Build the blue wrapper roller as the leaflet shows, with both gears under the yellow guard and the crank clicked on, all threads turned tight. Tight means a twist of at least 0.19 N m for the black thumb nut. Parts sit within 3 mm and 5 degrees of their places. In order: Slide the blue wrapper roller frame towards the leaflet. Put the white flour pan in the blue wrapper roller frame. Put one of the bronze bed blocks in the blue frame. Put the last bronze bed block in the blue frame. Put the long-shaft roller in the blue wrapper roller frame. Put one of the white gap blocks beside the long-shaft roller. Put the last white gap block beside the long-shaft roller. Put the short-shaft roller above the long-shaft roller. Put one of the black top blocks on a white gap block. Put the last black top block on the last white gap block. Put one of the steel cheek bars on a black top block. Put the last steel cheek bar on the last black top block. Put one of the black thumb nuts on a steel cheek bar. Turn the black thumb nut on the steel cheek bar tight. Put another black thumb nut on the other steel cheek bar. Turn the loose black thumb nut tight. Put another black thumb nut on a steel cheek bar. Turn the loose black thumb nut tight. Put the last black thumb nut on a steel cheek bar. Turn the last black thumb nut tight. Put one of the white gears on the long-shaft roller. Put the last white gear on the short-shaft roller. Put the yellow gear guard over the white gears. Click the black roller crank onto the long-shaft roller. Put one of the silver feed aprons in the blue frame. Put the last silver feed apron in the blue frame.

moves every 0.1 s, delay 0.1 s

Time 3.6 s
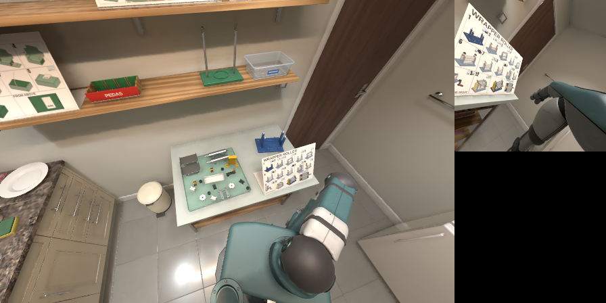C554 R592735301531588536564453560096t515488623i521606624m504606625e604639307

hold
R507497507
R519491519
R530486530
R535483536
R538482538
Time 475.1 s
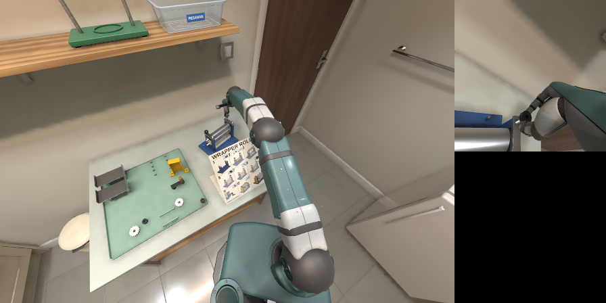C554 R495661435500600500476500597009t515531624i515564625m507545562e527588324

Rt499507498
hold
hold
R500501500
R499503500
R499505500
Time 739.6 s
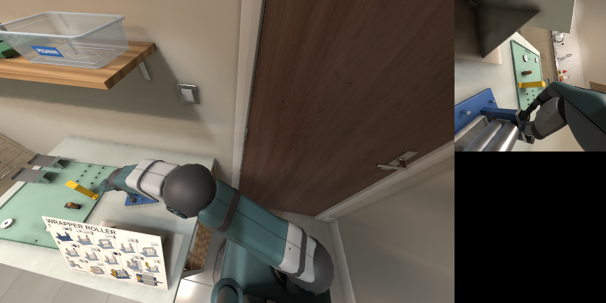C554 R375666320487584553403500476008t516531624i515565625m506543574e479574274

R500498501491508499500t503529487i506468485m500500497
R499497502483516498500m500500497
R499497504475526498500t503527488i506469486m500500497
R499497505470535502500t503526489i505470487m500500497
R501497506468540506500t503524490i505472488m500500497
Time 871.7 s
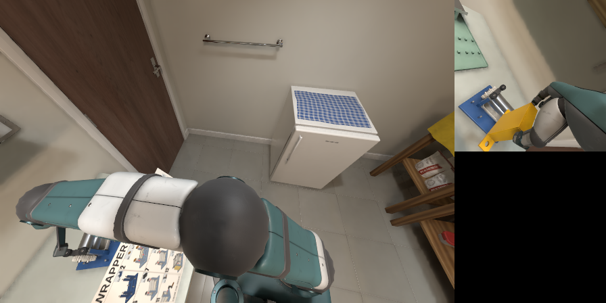C554 R383629272498598520401500490037t515511624i515581625m507545563e496551255

B499500529
R500499499t500511499i502489499 B500500545
R500499499 B500500558
B500500567
R500500499 B500500573
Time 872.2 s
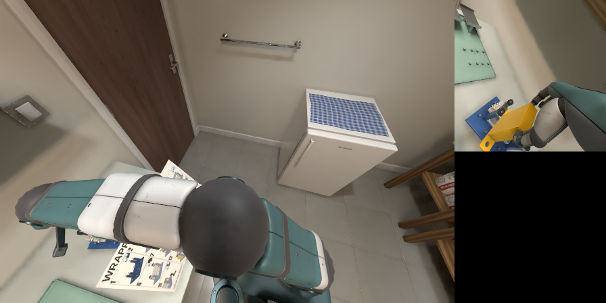C554 R383629272498598520401500490037t515511624i516581625m507545563e496551255

B500500572
B500500568
B500500558
B500500546
B500500530
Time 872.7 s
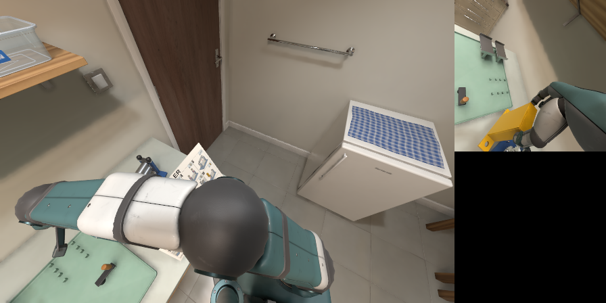C554 R383629272498598520401500489037t515511624i516581625m507545563e496551255

R501499501
R501499502
hold
hold
R500500499
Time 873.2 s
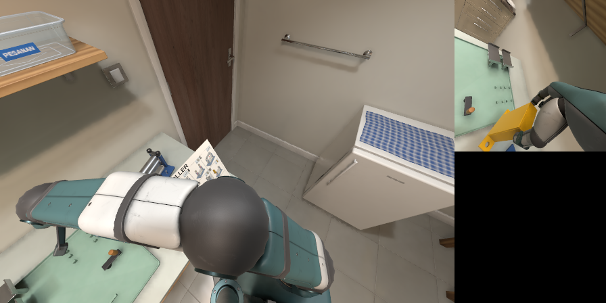C554 R383629273498598520401500490037t515511624i516581625m507545563e496551255

hold
hold
R500511514499503500500
R499523529498507500500
R497532540497510500500
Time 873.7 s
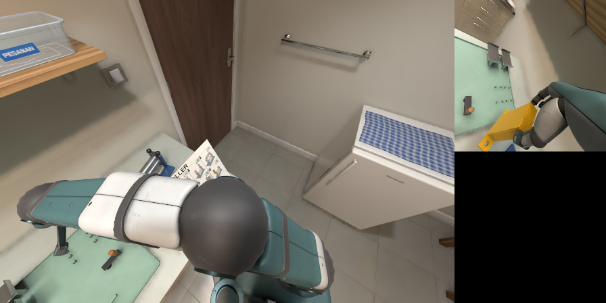C554 R383630275498598520400500491037t515511624i516581625m507545563e495552256

R497534544497511500500
R498536546497511500500t502511499i500489499
R498537547498511500500
R498538548498511500500
R498536546498510501500
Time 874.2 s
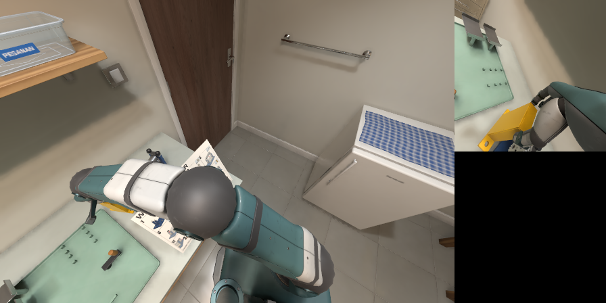C554 R381649296502599515401501510037t516511624i515581625m507545563e487561265

R499531539498509501500
R500525529499506501500
R500514516500503500500
R501505506500501500500
hold
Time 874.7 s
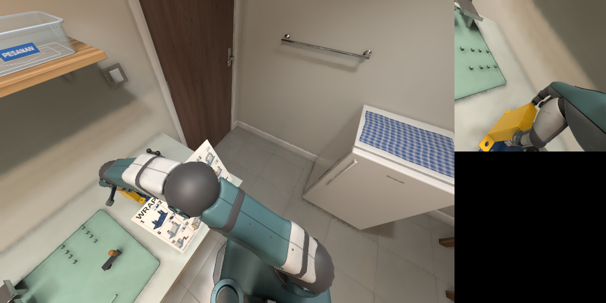C554 R381663313504599511403501523037t516511624i515581625m507545563e481572274

hold
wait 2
R500499500t500511499
hold
hold
R501500505
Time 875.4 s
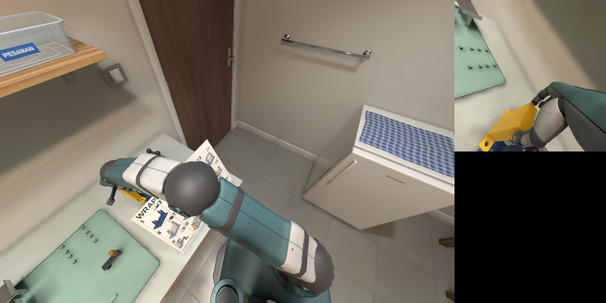C554 R381663313504599511403501524037t516511624i515581625m507545563e481572274

R503501510501501500500
R504501513
R504501513
R502500508501500500500
hold
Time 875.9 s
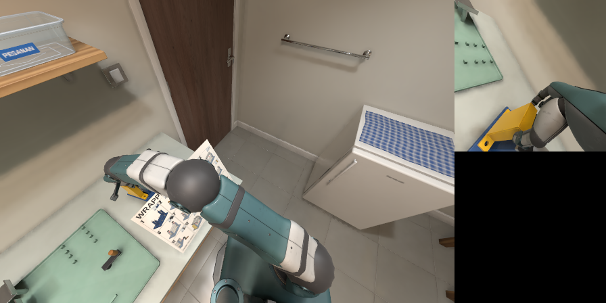C554 R382664319504599512403501525037t516511624i515581625m507545563e481572276

hold
hold
hold
hold
hold
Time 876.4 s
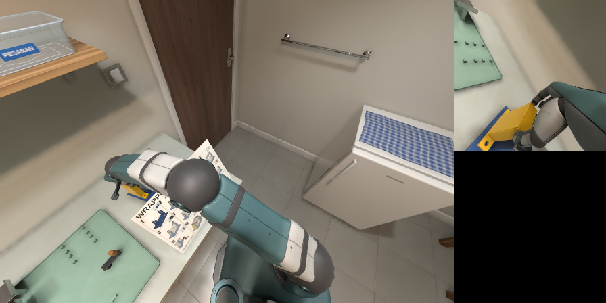C554 R382664319504599513403500524037t516511624i515581625m507545563e481572276

R501502501t499511499
R502505502
R502506502
R501504501
hold
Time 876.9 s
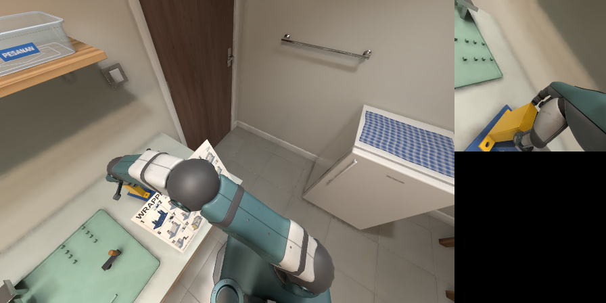C554 R382666320504599513403500525037t515511624i515581625m507545563e481573277

hold
R500501500
hold
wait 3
R500498500
R501495500500500500500
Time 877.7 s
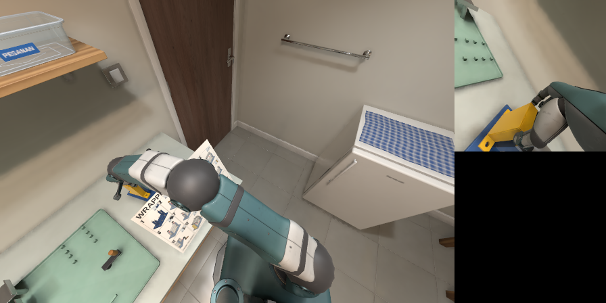C554 R382666320504599513403500525037t514511624i515581625m507545563e481573277

hold
hold
hold
Rt502511499
R500499500
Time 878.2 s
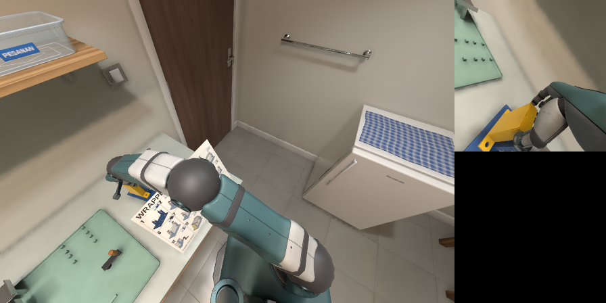C554 R383665320504599513403500525037t514511624i515581625m507545563e482573277

hold
hold
hold
R499501500499501500500
R498502501498502500500
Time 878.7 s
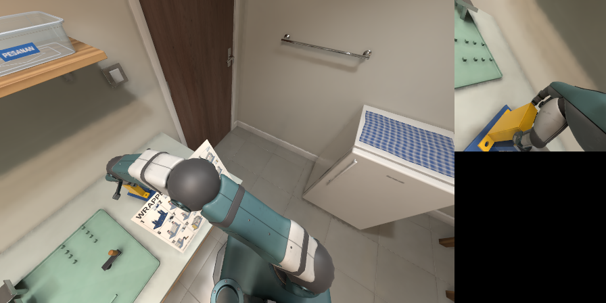C554 R382665320504599513403501525037t516511624i515581625m507545563e481573277

R499502502498502500500
R500500502499502501500
hold
R500499499
R500500498500499500500
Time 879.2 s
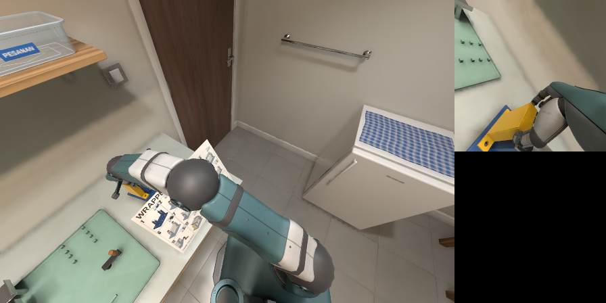C554 R382665320504599511404500528037t516511624i515581625m507545563e481574277

R500500498501498499500
R500500499501498499500
R500500500501499500500
R501500500
hold
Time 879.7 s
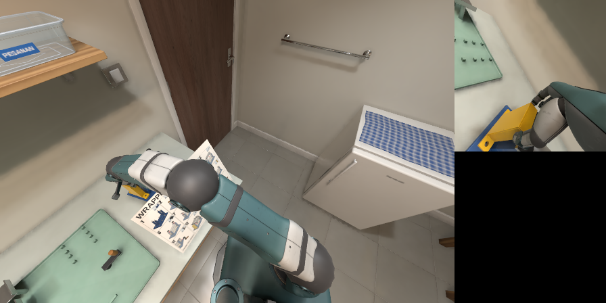C554 R382666320504599512403501525037t516511624i515581625m507545563e481574277

R501500500499501500500
R500500501499502500500
R500500501499502501500
hold
R501500500500500500500
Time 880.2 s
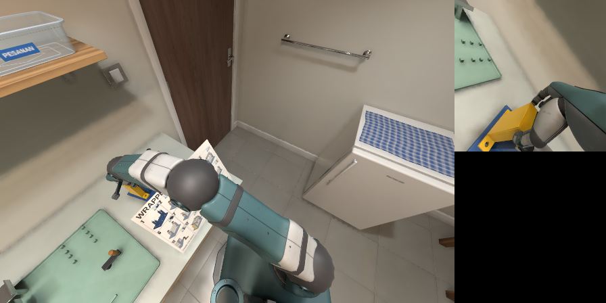C554 R382666320503599511404500528037t516511624i515581625m507545563e481574277

R500500501
R499500500501498499500
R499500499
R500500498501498500500
R500500498t500511499
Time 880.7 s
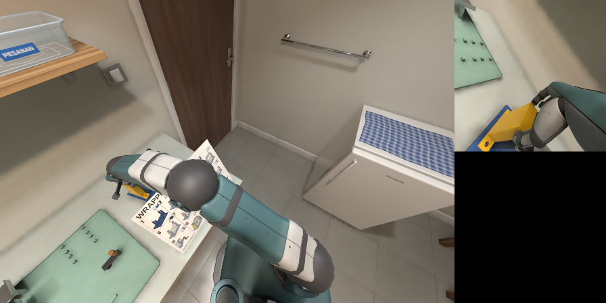C554 R382666320504599512403501526037t516511624i515581625m507545563e481574277

R501500499500500500500
R501500500499502500500
R502500502499502501500
R502500503499502501500
hold
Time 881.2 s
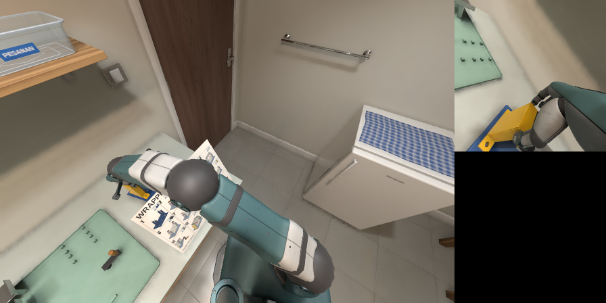C554 R382666320504599511404500527037t515511624i515581625m507545563e481574277

R500500500
R500500499500499500500
R499500498501498499500
hold
hold
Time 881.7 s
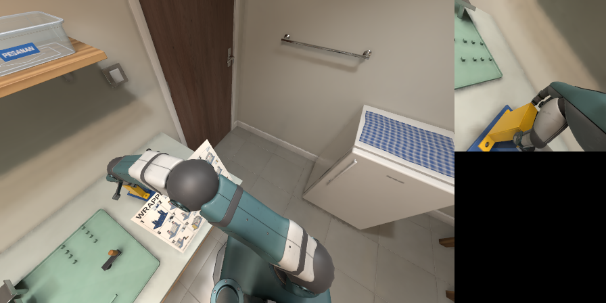C554 R382666319504599512403501526037t515511624i515581625m507545563e481574277

hold
R501500501
R501500501500501500500
R500500500
hold
hold
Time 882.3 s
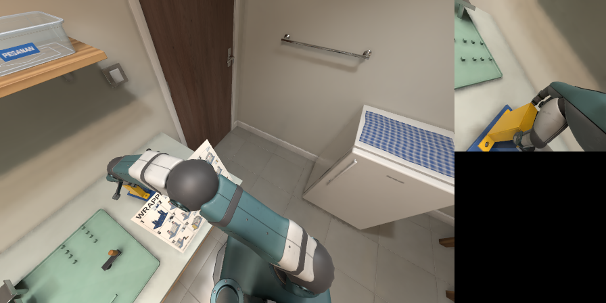C554 R382667320504599511404501526037t515511624i515581625m507545563e481574277

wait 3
R501501500
R501503500500500501500
R501504500
R501505499
R501505500501499500500
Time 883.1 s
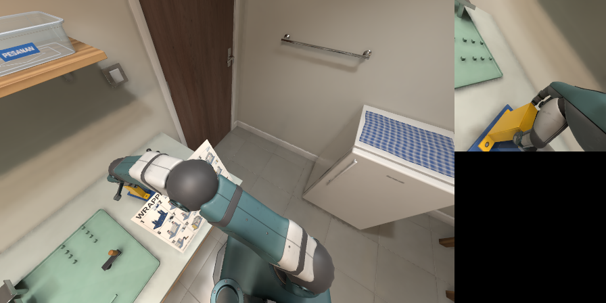C554 R382668320503599512404500527037t515511624i515581625m507545563e480574277

R500505500
R500505500500500500500
R500505499
R500504500
hold
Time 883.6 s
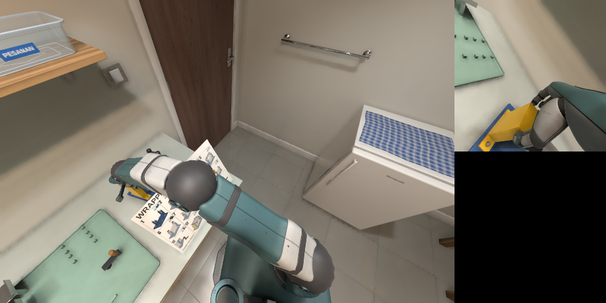C554 R382671320503599512403500526037t515511624i515581625m507545563e480576277

hold
R500501500
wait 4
Rt500506500i500495500
Rt500499500i500499500
Rt500498500i500502500
Rt500496500i500504500
Rt500496500i500505500
hold
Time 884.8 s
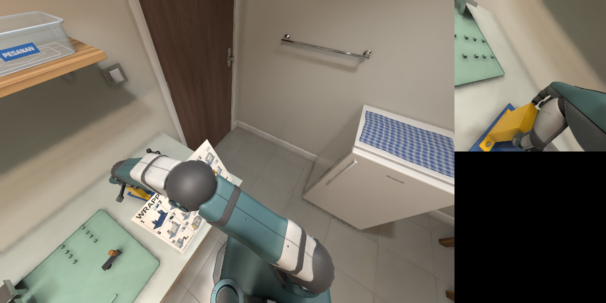C554 R382671320503599512403500526041t515508624i515583625m507545563e480576277

Rt500499500i500503500m500499505
Rm500500506
Rt500501500m500500506
Rm500500506
Rm499499505
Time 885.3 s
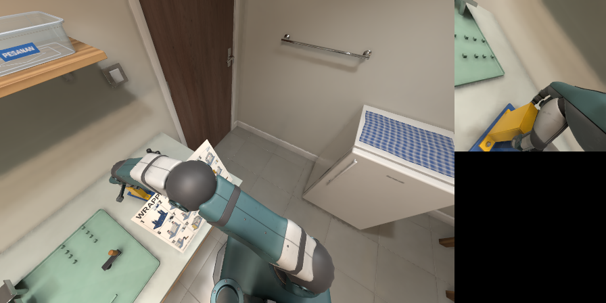C554 R382671320503599512403500526045t515506624i515587625m507544569e480576277

hold
Rm500500502
R500494500m500500501
R500484500
R501477500
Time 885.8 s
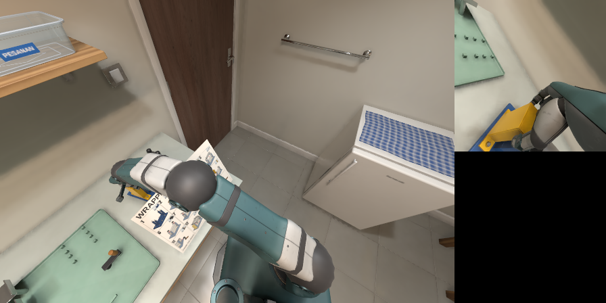C554 R382670320503599512403500526044t515506624i515587625m506544574e480575277

R501476500
R500482500
hold
R500498500
hold
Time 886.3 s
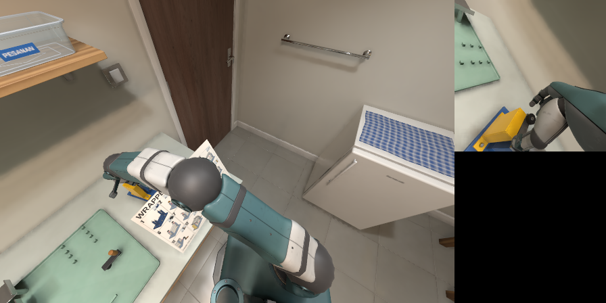C554 R382661320503599512403500526044t515506624i515587625m506543574e482571276

hold
Ri500501500m500500501
Rt500496501i502506501m500501512
Rt500489500i504512500m499510532
Rt500485499i505515499m498538546
Rt500486498i505512498m498559538
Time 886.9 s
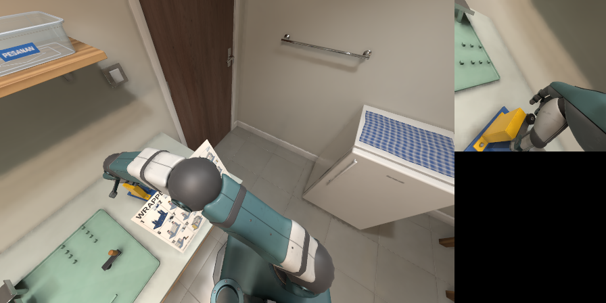C554 R382661320503599512403500526057t515499625i518596626m505547597e482571276

Rm499545519
Rm500527502
Rm500512499
hold
hold
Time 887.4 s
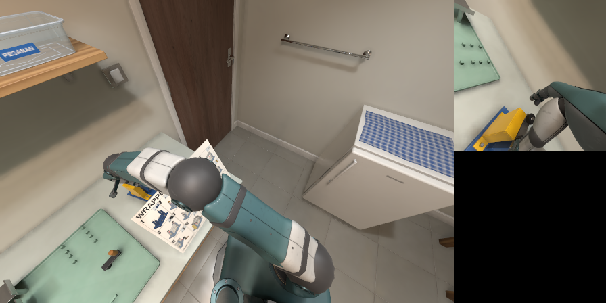C554 R382661320503599512403500526096t515488623i521603625m504604625e482571276

R500490500t500504501i500499500m500497500
R500482500t500517501i500489500m500487500
R501485500
R501495500t500514500i500492499m500487500
Rt500513500i500492499m500488500
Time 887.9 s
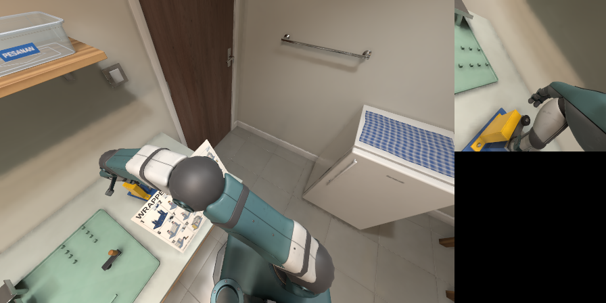C554 R382656320503599512403500526075t515503624i521592626m504594625e483570276

Rt500515500i500488500m500488500
Rt500515500i500488500m500488500
Ri500488500m500488500
Rt500502500i500490500m500490500 B500500497
Rt500501500i500495500m500495500 B500500487
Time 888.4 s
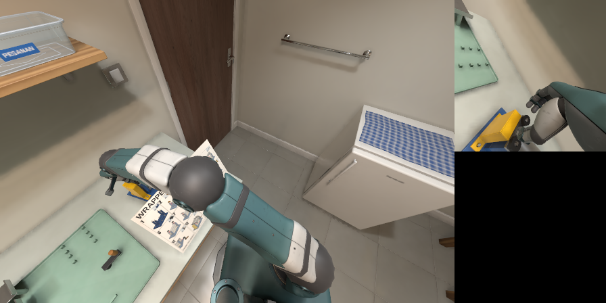C554 R382656320503599512403500526040t515521624i521577625m504575625e483570276

Rt500498500i500499500m500501500 B500500470
R501499501t501504500i500498500m500499500 B500500454
R501499502t500499500i500499500m500499500 B500500441
R501500501t501504500i500496500m500497500 B500500432
Rt500501500i500499500m500499500 B500500428
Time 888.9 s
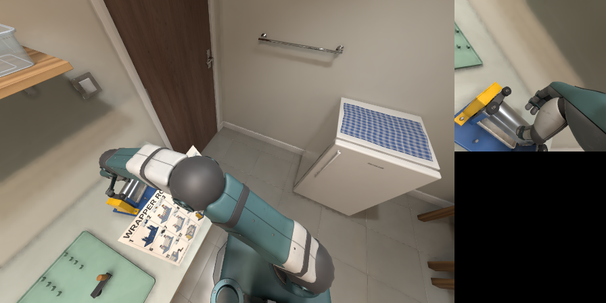C554 R382656320504599512403500526035t515521624i521572625m504572625e483569274

R501500500t500506499i500496499 B500500428
Rt500499500i500501500 B500500433
Rt500499500 B500500441
B500500454
R500500499 B500500469
